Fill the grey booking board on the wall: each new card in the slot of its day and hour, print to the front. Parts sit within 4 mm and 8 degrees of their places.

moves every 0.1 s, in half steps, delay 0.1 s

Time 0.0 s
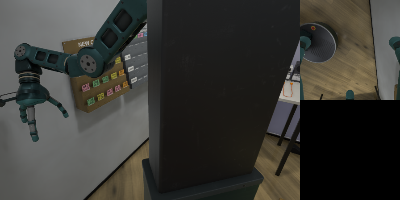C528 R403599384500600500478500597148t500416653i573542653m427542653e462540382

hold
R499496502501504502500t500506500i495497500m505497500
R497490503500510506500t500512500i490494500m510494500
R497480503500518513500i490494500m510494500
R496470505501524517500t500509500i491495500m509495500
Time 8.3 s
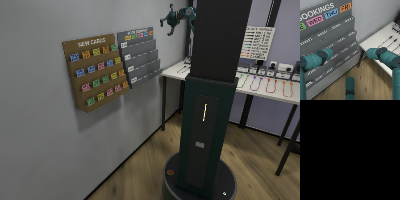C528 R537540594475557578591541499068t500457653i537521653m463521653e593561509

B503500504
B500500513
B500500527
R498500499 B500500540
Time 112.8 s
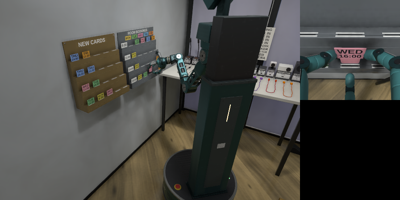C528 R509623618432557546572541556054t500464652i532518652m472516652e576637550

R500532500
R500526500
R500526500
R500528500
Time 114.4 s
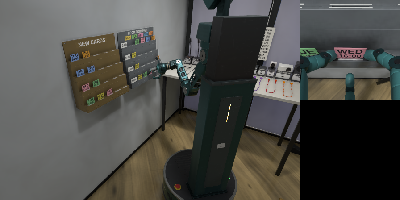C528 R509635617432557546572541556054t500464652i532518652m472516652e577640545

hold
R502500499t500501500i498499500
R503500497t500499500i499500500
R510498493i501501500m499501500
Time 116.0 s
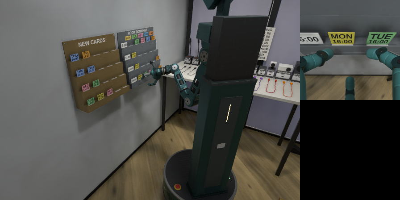C528 R495634581432557546572541556068t500458652i536521652m463521653e576649523

R440500412
R438500411
R438500411
R440498414
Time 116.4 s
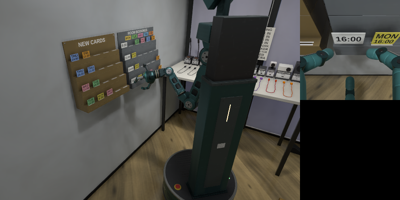C528 R483634563432557546572541556068t500458652i536521652m463521653e574650515

R440498414
R440500414
R438500411
R438500413
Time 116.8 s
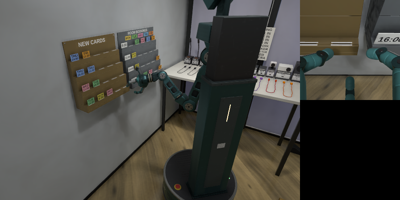C528 R471634545432557546572541556068t500458652i536521652m463521653e570650510

R440500414
R440500414
R440500414
R440498420
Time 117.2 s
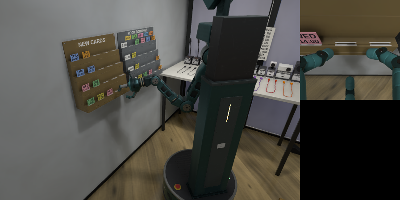C528 R458634527432557546572541556068t500458652i536521652m463521653e563648505

R443496431
R447498453
R453502476
R461506497
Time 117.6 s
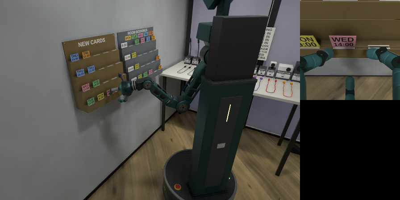C528 R447633514432557546572541556068t500458652i536521652m463521653e554645500

R468508509
R475504514
R484504512
R491500508
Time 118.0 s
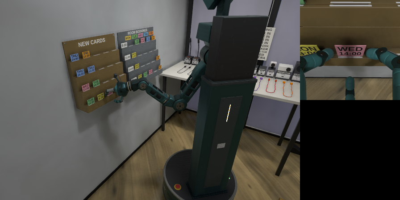C528 R440634516432557546572541556068t500458652i536521652m463521653e549643500

R497500503
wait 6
R501500498t500505500i496498500m505497500
R502500499
Rt500505500i496498500
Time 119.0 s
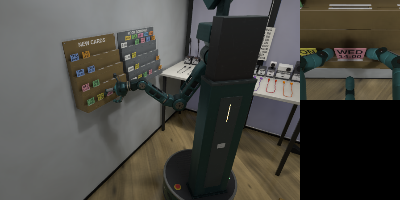C528 R440635516432557546572541556066t500459652i536521652m464521653e549642501

Rt500501500i499499500m501499500
Rt500502500i497498500m504498499
hold
R500496500i497498499
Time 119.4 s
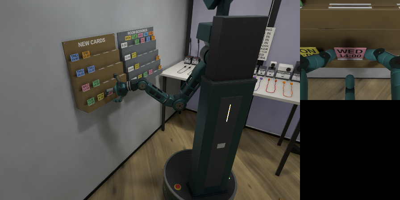C528 R440635516432557546572541556058t500463652i533519652m468518653e549642501

R500490500t500503499i497498499m502499499
R500478500
R500464500m501499500
R501454498
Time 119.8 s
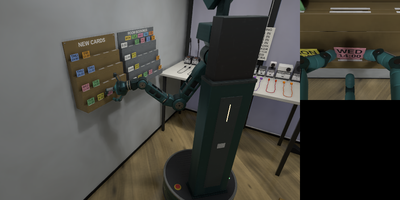C528 R440633516432557546572541556054t500464652i532518652m472516651e548642501

R503448497
R510452501
R522464509
R538474526
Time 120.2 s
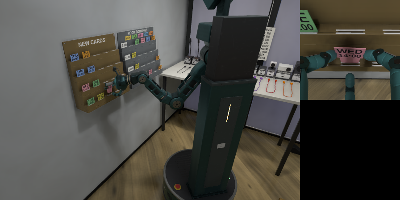C528 R441623516432557546572541556053t500464652i531518652m472516652e544639501

R554482545i498499500
R562482566t500500501i501500501m498501501
R563482579
R560482586
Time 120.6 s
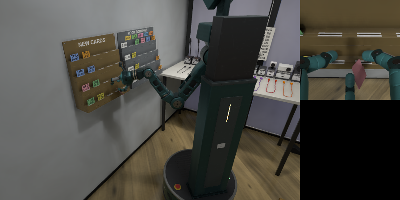C528 R451618524432557546572541556050t500466652i529517652m472516652e547641505

R559482590m499501500
R557482590
R549482581
R528490546
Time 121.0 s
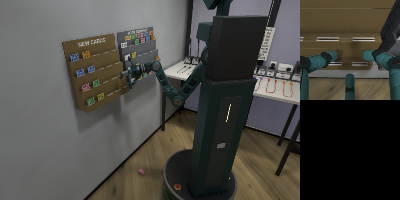C528 R463614543432557546572541556053t500466653i530517653m470517653e551643514

R508496515
hold
hold
R500500500500500500500
